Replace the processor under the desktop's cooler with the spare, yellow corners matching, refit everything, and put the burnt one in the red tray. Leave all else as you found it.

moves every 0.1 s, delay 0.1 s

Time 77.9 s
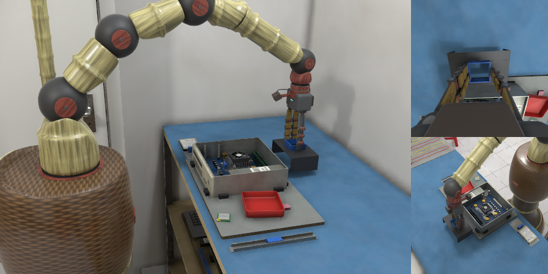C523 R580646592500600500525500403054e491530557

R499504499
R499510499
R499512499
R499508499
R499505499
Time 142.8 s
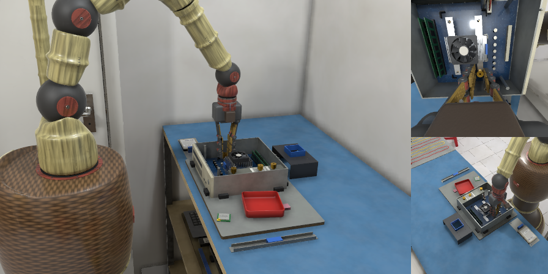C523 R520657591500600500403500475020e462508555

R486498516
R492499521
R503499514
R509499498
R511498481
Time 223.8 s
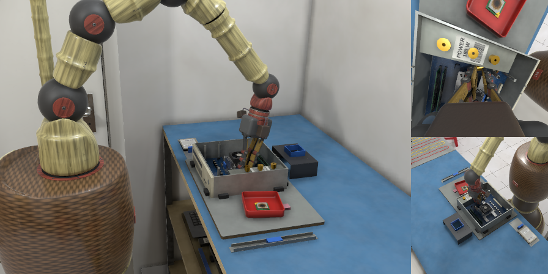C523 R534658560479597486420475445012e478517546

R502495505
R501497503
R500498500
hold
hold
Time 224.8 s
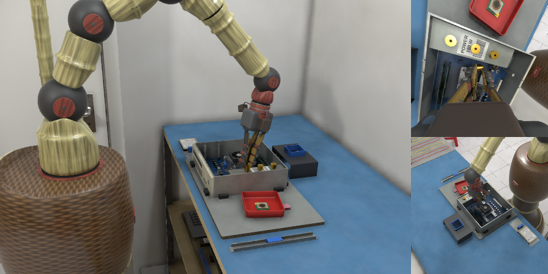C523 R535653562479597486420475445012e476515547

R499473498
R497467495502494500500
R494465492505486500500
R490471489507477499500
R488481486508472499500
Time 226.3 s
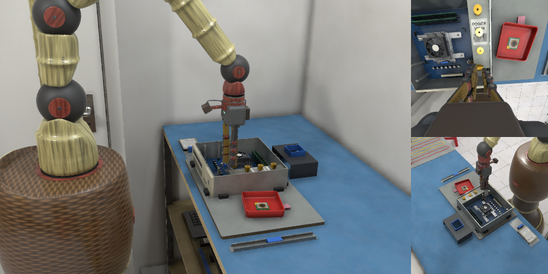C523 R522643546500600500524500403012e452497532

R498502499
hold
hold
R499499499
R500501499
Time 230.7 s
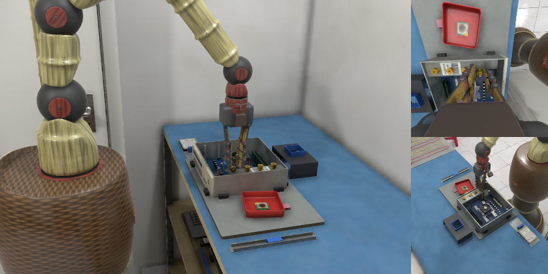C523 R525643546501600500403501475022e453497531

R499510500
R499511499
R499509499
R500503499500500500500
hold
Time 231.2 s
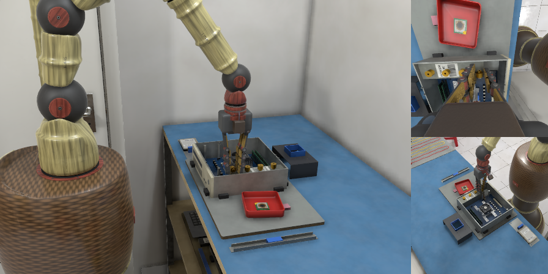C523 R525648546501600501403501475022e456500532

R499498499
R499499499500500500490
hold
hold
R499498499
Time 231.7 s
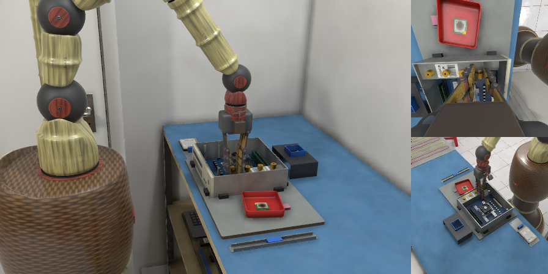C523 R525648546501600500403501475022e457500532

hold
hold
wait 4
R499497499
R499495499
R499493499
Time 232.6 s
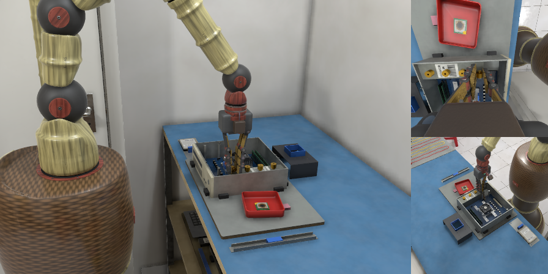C523 R525648546501600500403501475016e456500532

R499490499
R496482500
R491477501
R481483503
R473495505
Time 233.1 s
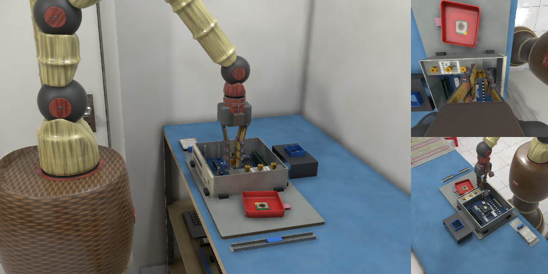C523 R523641546501600500403501475016e451496531

R478508504
R488517502
R496515500
R500507499501500500508
hold
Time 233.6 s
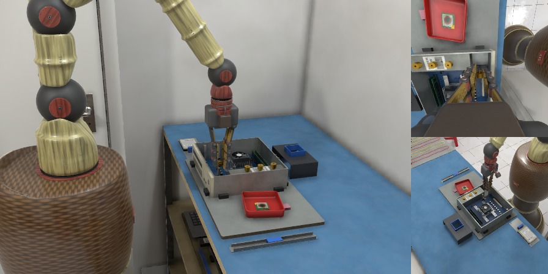C523 R515645548501600500403501475016e448496532

hold
R498498499
hold
hold
hold
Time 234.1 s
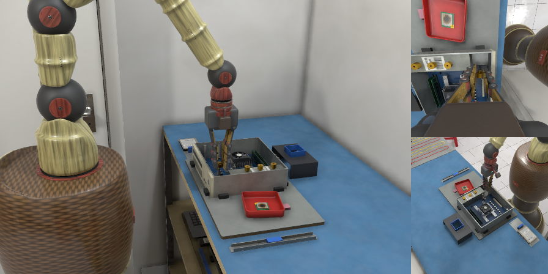C523 R515646548501600501403501475016e449496532

hold
R499498499
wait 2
R499501499
R499503499
R499503499
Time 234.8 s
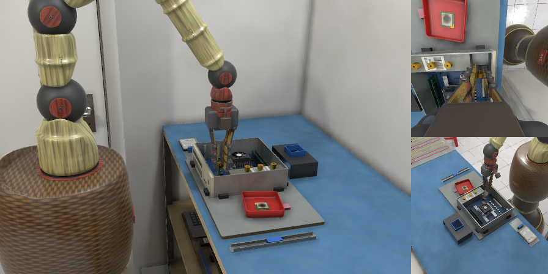C523 R515646548501600501403501475016e449496532

R500502498
R500501498
R499502498
R499503498
R499503498
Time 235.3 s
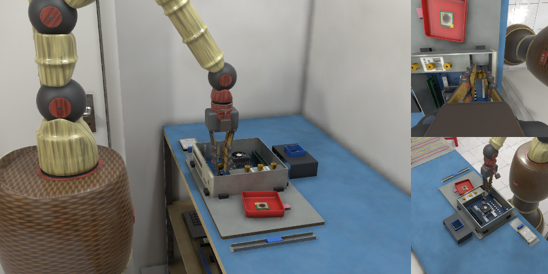C523 R515647548501600501403501475016e450497532

R499503498
R499502499
R499502500
R498502500
R498503501
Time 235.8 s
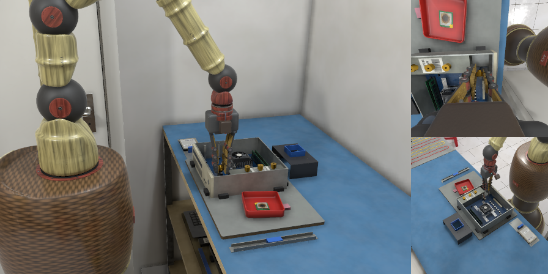C523 R515649548501600501403501475016e451498533

R498503501
R498502501
R499501501
R498502501
R498502501
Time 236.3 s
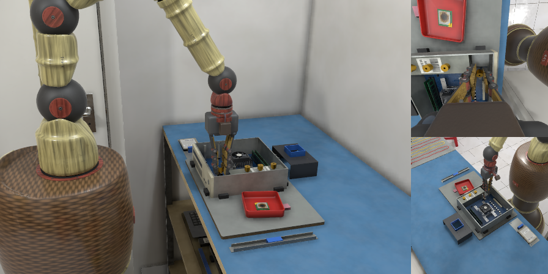C523 R515650548501600501403501475016e452498533

R498502501
R499501500
R500498496
R500497493
R500497493
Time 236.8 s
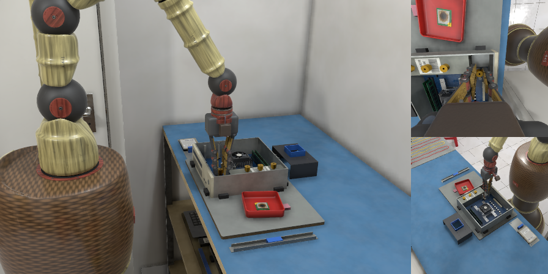C523 R515651548501600501403501475016e452499533

hold
hold
hold
R499496499
R499494499
R500491499
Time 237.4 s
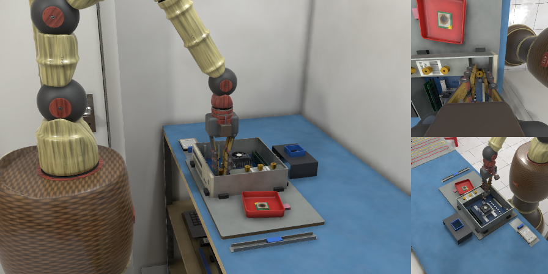C523 R515651547501600501403501475016e452498532

R500490499
R499487499
R500485499
R509484497
R519487496499500500500
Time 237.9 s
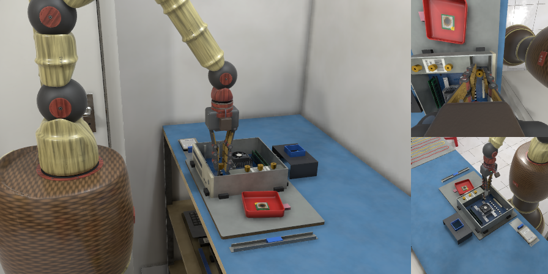C523 R515645547501600501403501475016e448496532

R523497495
R521507496
R512509497
R503506498
R498503499
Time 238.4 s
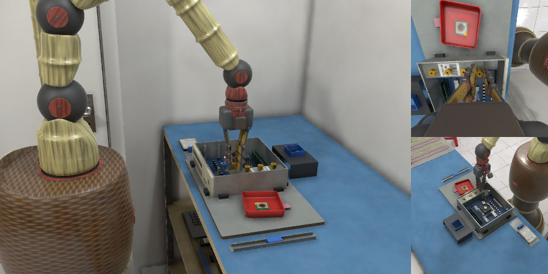C523 R525645545500600500403500475016e455499532

R497502499
R499501499
hold
hold
hold
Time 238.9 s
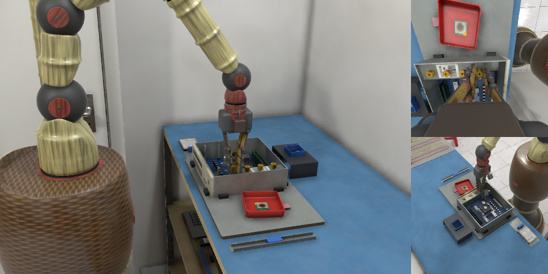C523 R525647545501600500403501475016e456499532

hold
R499499499
R499501499
R499502499
R500501499
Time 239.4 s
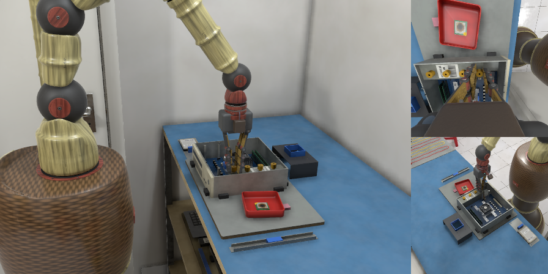C523 R525648545501600500403501475016e456500532

R499501499
R499501499
R499502499
R499498499
hold
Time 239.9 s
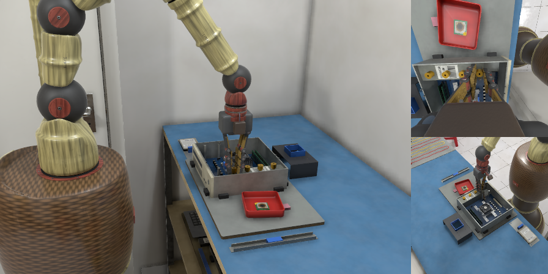C523 R525649545501600500403501475016e457500532

hold
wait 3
R499499499
R499500499500500500510
hold
hold
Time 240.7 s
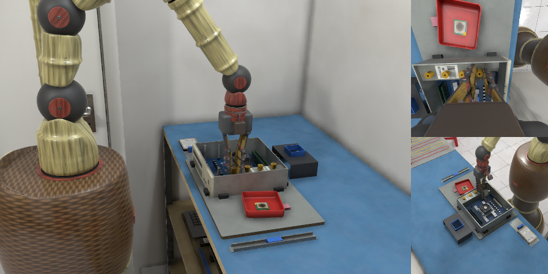C523 R525649545501600500403501475016e457500532

hold
hold
hold
hold
R500498499
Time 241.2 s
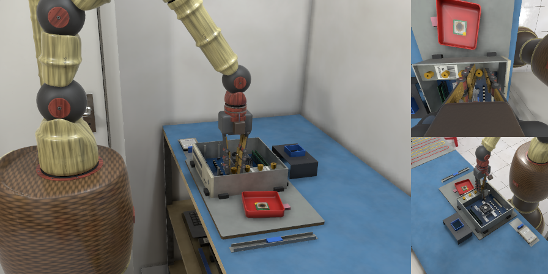C523 R525649545501600500403501475025e457500532

R500496499
R499493499
R499490499
R499488499
R499487499
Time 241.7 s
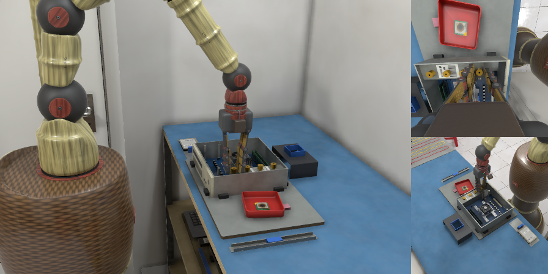C523 R525647545501600500403501475026e455499532

R499491499
hold
hold
hold
hold
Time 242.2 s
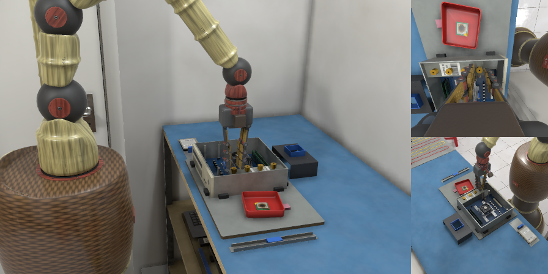C523 R525643545501600500403501475026e454498531

R499500499
R499502498
R499505498
R500508499
R500508499
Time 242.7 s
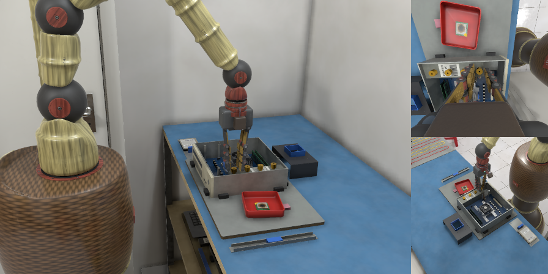C523 R525645545501600500403501475026e455498532

R499505499
R499502499
hold
R499498499
R499498499501500500484
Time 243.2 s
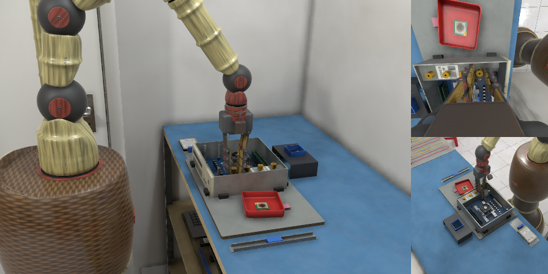C523 R525648545501600500403501475026e457500532

hold
R499498499500500500500
hold
hold
R500499499
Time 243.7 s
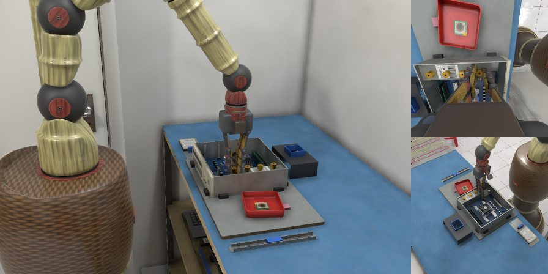C523 R525648545500600500403501475016e456500532

hold
hold
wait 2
R499495499
R499490500
R500482506500497500500
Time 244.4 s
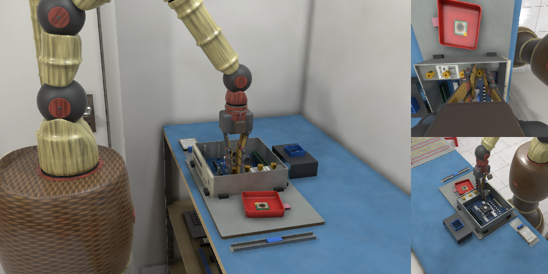C523 R525647545500600500403501475015e456500532

R501477514500493500500
R502481524500489500500
R503490531500487500500
R503501532500487500500
R503509527501488500500
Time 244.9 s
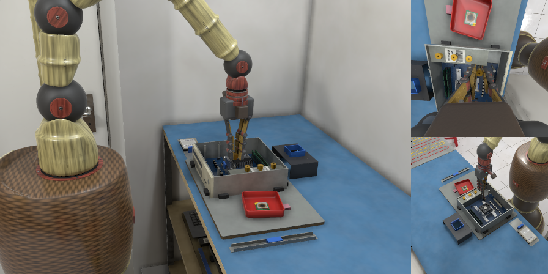C523 R526639555501600500408501462015e453497535

R501518515501493500500
R499523504501497500500
R499520499
R499513499
R499508499
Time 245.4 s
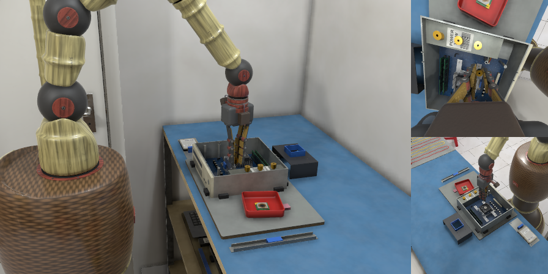C523 R527649563500600500413500451015e459502540

R498506499
hold
hold
hold
R499504499
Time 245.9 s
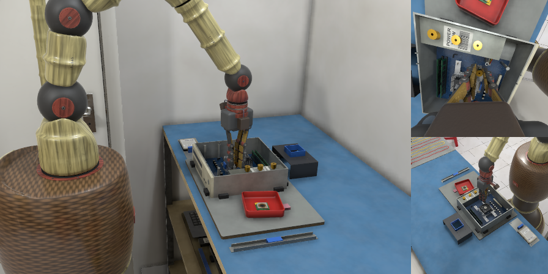C523 R527652563501600500413501451015e461504541

R499509499
R499509499
R500505499
R499504499
R499503498
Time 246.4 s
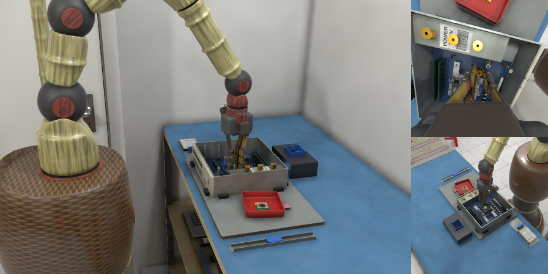C523 R527656563500600500413501451015e463506541

hold
hold
R499500499500523500500
R499500499500546500500
R499500499500555500500
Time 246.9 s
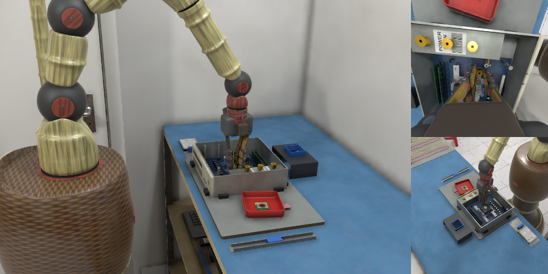C523 R527657563501600500404501472015e464506542

R499500498500552500510
R499500498500533500504
R499500498500509500500
R499500498500479500500
R499500499500459500500
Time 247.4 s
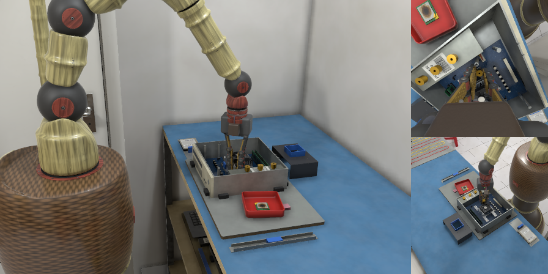C523 R527657563501600500403500525019e464506542

R495498502500461500500
R491496502500474500500
R495496492500488500500
R499498482500496500500
R506498485
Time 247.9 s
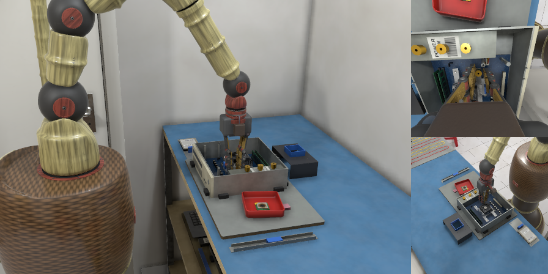C523 R527657562502600500403502475021e463506541

R509498495500501501500
R506498512
R497499522
R492499519
R490498505
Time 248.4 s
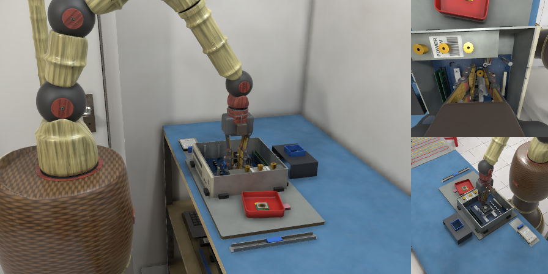C523 R527657564500600500403500475020e464507542

R493498486
R500498475
R506499480
R509499494
R505498512
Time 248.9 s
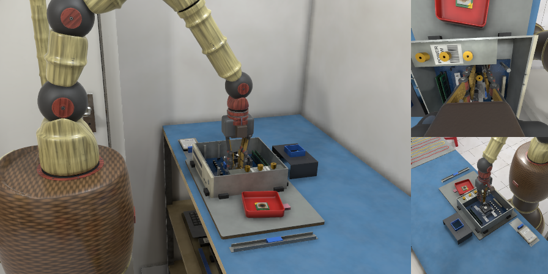C523 R528657559501600501403501475020e463506540

R497499523
R492499519
R490498505
R494498485
R500498474
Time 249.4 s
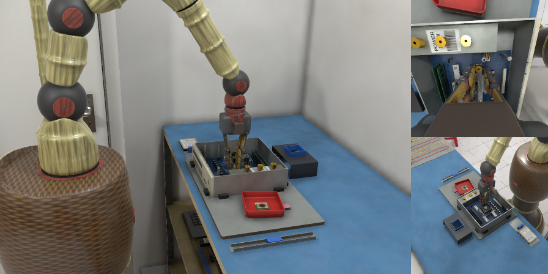C523 R526657565502600500403501475020e463506543

R506499480
R509499495
R505498513
R497499522
R493498519
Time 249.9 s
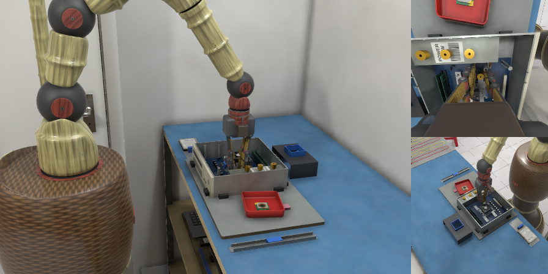C523 R528657562500600500403500475021e465507541

R490498504
R493498486
R500498475
R506499480
R509499494
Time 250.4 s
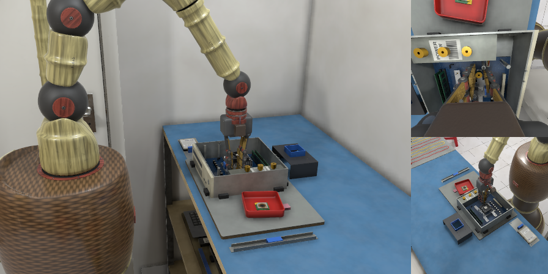C523 R528657560502600501403502475020e463505540

R505498512
R497499522
R492499519
R490498505
R493498486
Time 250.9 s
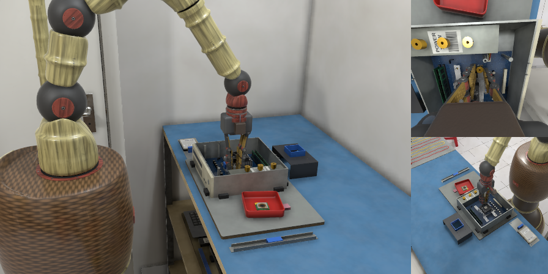C523 R526657566501600500403500475019e464507543

R500498474
R506499480
R509499494
R505499513
R497499523
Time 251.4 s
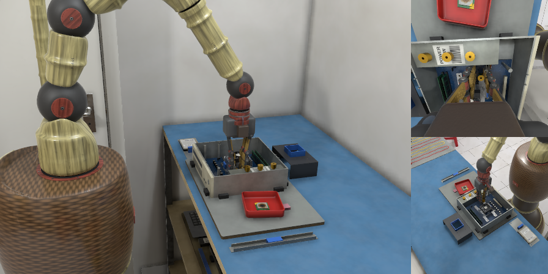C523 R529657560501600500403501476020e464506540

R492499519
R490498505
R494498486
R500498474
R506498480
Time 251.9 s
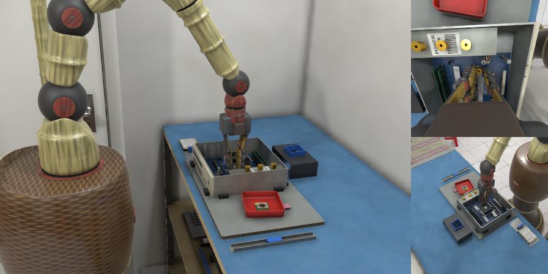C523 R527657563502600500403502475020e462506542

R509499494
R505499513
R497499523
R492499519
R490498505
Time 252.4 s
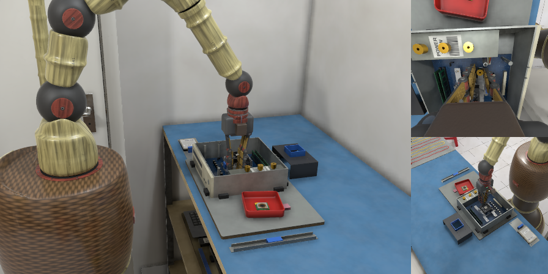C523 R527657565500600500403500475020e464507542

R493498486
R500498474
R506499479
R510499494
R505499513
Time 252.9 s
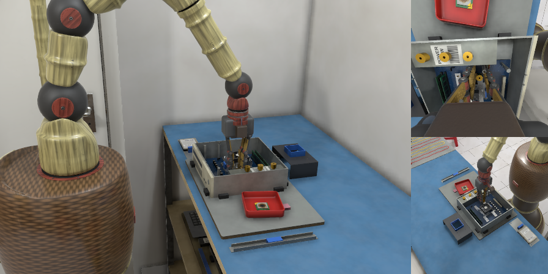C523 R528657559501600501403501476020e463506540

R497499523
R492498519
R490498505
R493498486
R500498474
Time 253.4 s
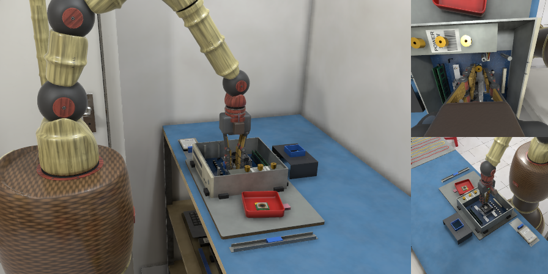C523 R526657565501600500403501475020e463506543

R506499479
R509499494
R505498513
R497499523
R492498519
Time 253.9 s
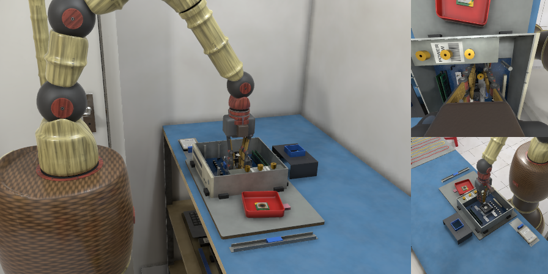C523 R528657562500600500403500475020e465507541

R490498505
R493498487
R499498476501499500500
R501499485500492501500
R501499500500485501487
